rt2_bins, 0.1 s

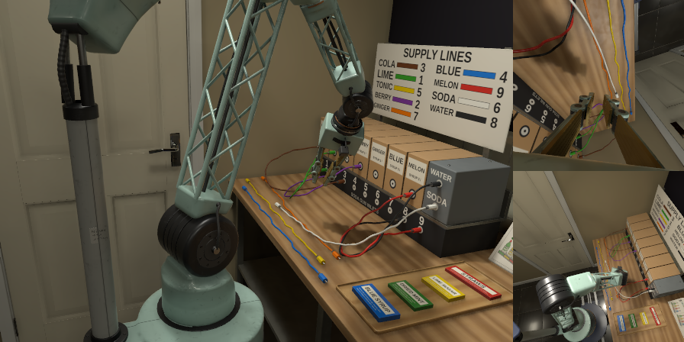R 368 -492 184, 51 -1 -86, 39 89 22, 25. Base. Camera -791 156 638, 89 -32 -32, -33 -94 2

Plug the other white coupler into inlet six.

0 144 134 120 122 133 140 219 128 128 128
